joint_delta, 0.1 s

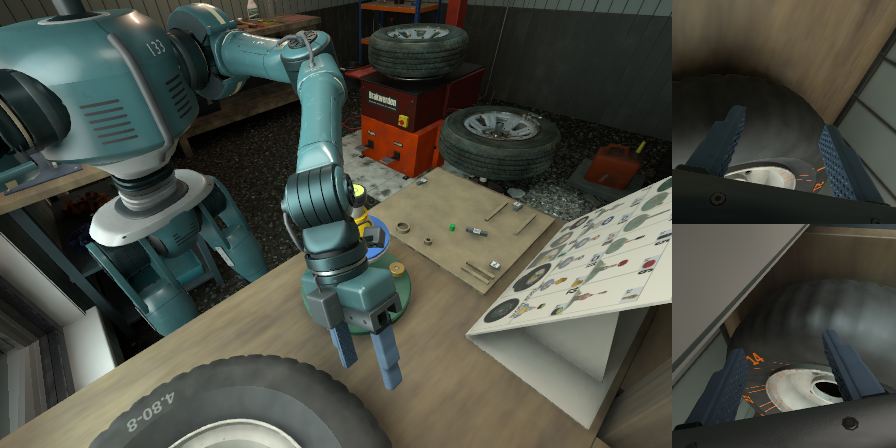R joints 83 66 -83 52 -70 67 -107, 571 -543 168, 44 25 -86, -90 9 -43, 62. L joints 93 -5 -107 53 -93 50 -37, 631 -108 151, 45 -27 -85, 87 -10 49, 62. Torso joints 436. Base. Camera 713 -259 526, -45 60 -66, 83 56 -6

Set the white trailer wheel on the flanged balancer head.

R470487499473508465505500 L497493501488503502493500 B500500500
